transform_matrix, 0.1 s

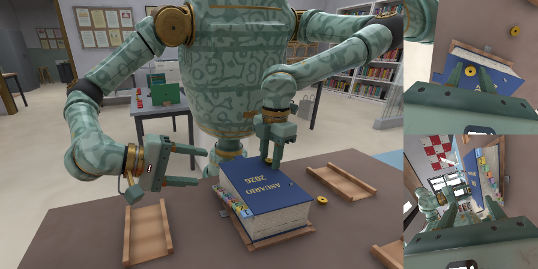R 347 -275 155, 8 95 -31, -2 -31 -95, 65. L 325 -52 106, 2 0 -100, 100 6 1, 38. Base. Camera 713 -401 403, -86 33 -40, 37 93 -3
right matrix: 0.997 -0.025 0.078 0.347 -0.082 -0.310 0.947 -0.275 0.001 -0.950 -0.311 0.155; gripper: 0.065
left matrix: -0.055 0.998 0.015 0.325 0.998 0.055 -0.003 -0.052 -0.004 0.015 -1.000 0.106; gripper: 0.038
base: 0.000 0.000 0.000

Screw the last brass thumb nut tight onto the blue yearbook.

right matrix: 0.997 -0.025 0.078 0.347 -0.082 -0.310 0.947 -0.275 0.000 -0.950 -0.311 0.155
left matrix: -0.525 0.851 0.011 0.326 0.851 0.525 -0.003 -0.052 -0.008 0.007 -1.000 0.107
